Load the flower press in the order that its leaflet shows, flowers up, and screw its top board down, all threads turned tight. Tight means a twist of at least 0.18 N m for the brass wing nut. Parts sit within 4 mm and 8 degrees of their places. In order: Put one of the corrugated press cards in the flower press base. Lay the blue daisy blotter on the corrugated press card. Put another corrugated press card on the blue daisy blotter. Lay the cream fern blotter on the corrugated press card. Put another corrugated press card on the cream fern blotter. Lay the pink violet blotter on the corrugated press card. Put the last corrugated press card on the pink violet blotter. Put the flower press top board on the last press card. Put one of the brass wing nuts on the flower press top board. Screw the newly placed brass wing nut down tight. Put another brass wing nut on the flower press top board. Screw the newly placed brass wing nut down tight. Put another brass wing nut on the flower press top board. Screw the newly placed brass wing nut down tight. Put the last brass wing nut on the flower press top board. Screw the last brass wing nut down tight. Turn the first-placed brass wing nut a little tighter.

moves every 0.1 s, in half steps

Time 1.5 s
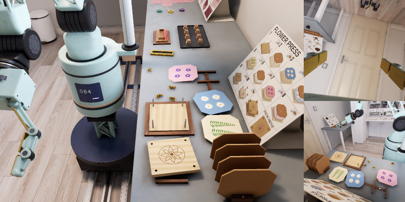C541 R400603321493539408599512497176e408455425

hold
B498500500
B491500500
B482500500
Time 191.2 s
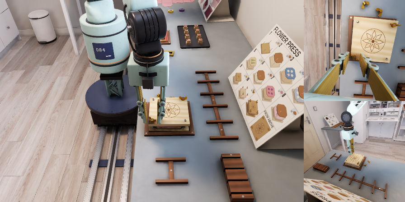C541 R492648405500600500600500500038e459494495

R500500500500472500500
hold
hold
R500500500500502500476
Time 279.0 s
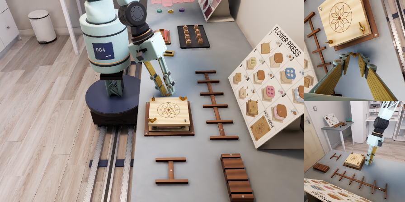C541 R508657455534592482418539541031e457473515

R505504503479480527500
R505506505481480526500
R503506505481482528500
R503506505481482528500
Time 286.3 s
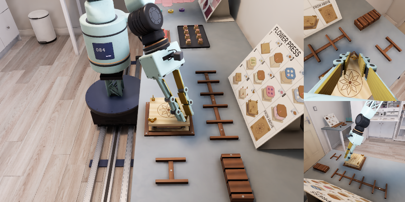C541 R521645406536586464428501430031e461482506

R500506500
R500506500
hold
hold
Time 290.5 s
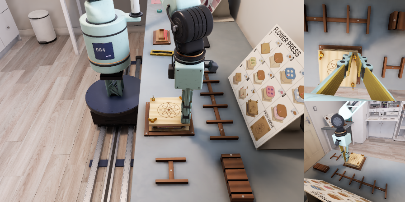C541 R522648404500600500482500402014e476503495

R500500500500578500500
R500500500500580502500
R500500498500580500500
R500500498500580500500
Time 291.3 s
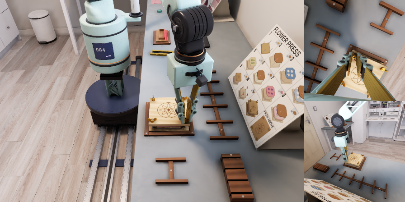C541 R522648404500600500403500475014e476503495

R500500500500580500500
R500500500500580500500
R500500500500580500500
R500500500500580500500
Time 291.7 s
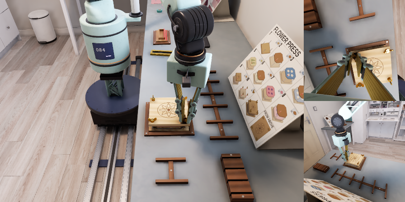C541 R522648404500600500409500542014e476503495

R500500500500580500500
R498500500500578500500
R498500500500580500500
R500500500500580500500
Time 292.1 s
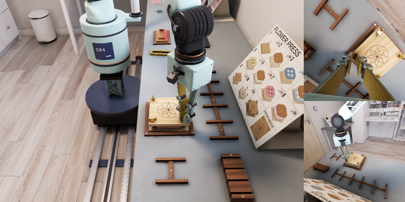C541 R522648404500600500450500586014e476503495

R500500500500580500500
R500500500500580500500
R500500500500580500500
R500500500500580500500
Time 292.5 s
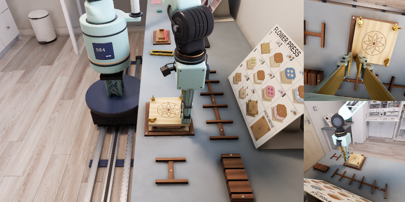C541 R522648404500600500509500600014e476503495

R500500500500578500500
R500500500500580500500
R500500500500580500500
R500500500500574500500
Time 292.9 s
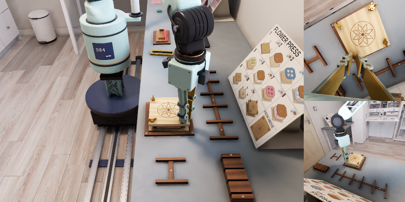C541 R522648404500600500564500577014e476504495

R500500500500546500500
hold
hold
hold
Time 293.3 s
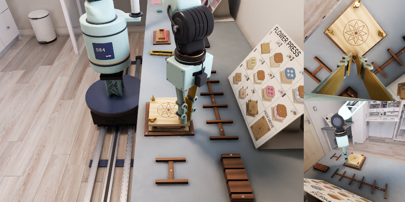C541 R522648404500600500579500562014e476504495

R500500500500466500523
R500500500500432500500
R500500500500420500500
R500500500500422500500
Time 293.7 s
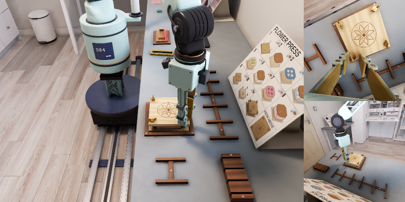C541 R522648404500600500548500588038e476504495

R500500500500422500500
R500500500500422500500
R500500500500422500500
R500500500500422500500
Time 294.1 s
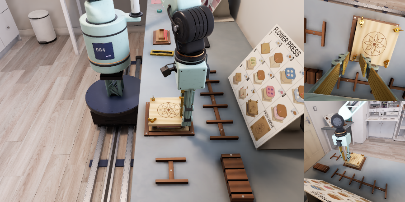C541 R522648404500600500497500600037e476503495

R500500500500420500500
R500500500500420500500
R500500500500422500500
R500500500500422500500
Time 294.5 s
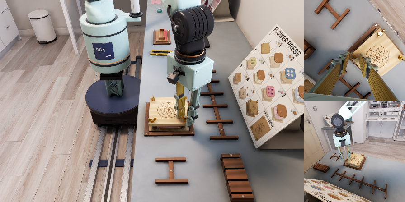C541 R522648404500600500435500576037e476503495

R500500500500422500500
R500500500500422500500
R500500500500422500500
R500500500500422500500
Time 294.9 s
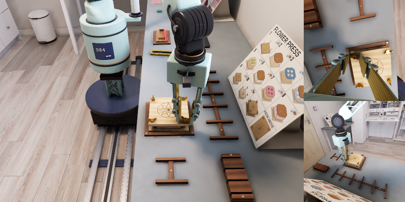C541 R522648404500600500403500526037e476503495

R500500500500422500500
R500500500500422500500
R500500500500420500500
R500500500500420500500
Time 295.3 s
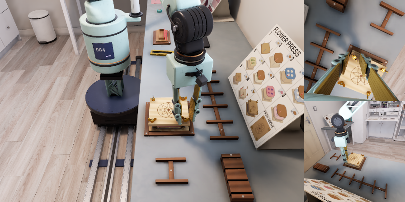C541 R522648404500600500403500474037e476503495

R500500500500422502500
R500500500500422502500
R500500502500422500500
R500498500500422500500
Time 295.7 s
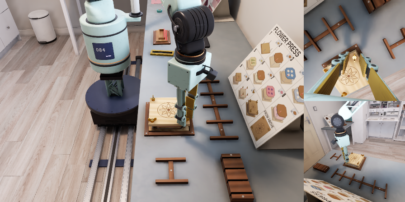C541 R522648404500600500442500419037e476503495

R500498500500422500500
R500500500500422500500
R498500500500422500500
R500500500500420500500
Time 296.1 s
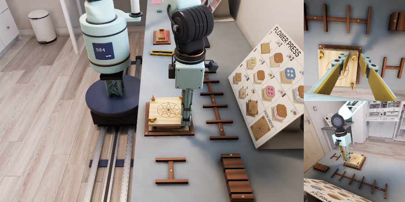C541 R522648404500600500498500400037e476503495

R500500500500422500500
R500500500500422500500
R500500500500422500500
R500500500500422500500
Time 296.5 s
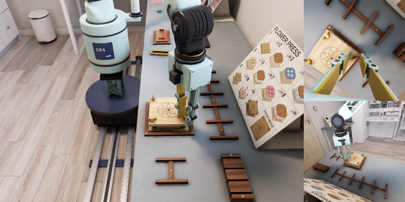C541 R522648404500600500555500417037e476503495

R500500500500422500500
R500500500500422500500
R500500500500422500500
R500500500500420500500
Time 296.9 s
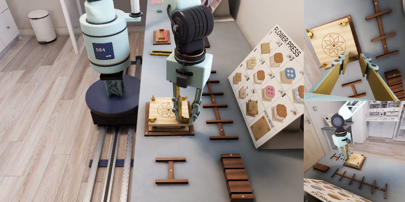C541 R522648404500600500593500462037e476503495

R500500500500420500500
R500500500500422500500
R500500500500428500500
R500500500500456500500
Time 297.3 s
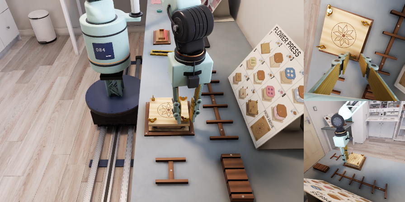C541 R522648404500600500599500514037e476503495

R500500500500484500500
hold
hold
R500500500500502500477
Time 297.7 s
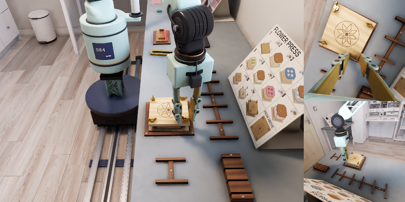C541 R522648404500600500596500527037e476503495

R500500500500504500500
R500500500500504500500
R500500500500510500500
R500500500500538500497
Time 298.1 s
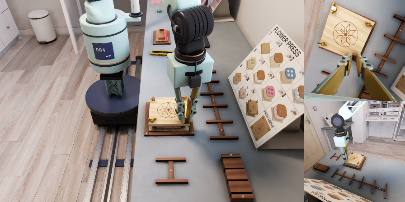C541 R522648404500600500598500519013e476503495

R500500500500568500500
R500500500500580500500
R500500500500582500500
R500500500500582500500
